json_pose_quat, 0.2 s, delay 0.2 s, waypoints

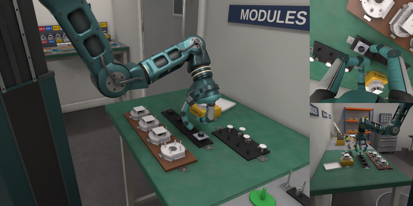R 366 263 59, 0 0 -100, -76 64 0, 38, tips 0 15 130, 29 17 152, -29 17 152. Base. Camera 503 -364 429, -39 82 -42, 91 42 -2
{"arm": {"position": [0.366, 0.263, 0.059], "rotation": [0.002, -0.422, 0.907, -0.002], "gripper": 0.038, "thumb": [0.000, 0.015, 0.130], "index": [0.029, 0.017, 0.152], "middle": [-0.029, 0.017, 0.152]}, "base": [0.000, 0.000, 0.000]}

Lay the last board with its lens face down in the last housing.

{"arm": {"position": [0.366, 0.262, 0.059], "rotation": [0.004, -0.421, 0.907, -0.008], "gripper": 0.052, "thumb": [0.000, 0.028, 0.110], "index": [0.032, 0.019, 0.152], "middle": [-0.032, 0.019, 0.152]}, "base": [-0.001, 0.000, 0.000]}
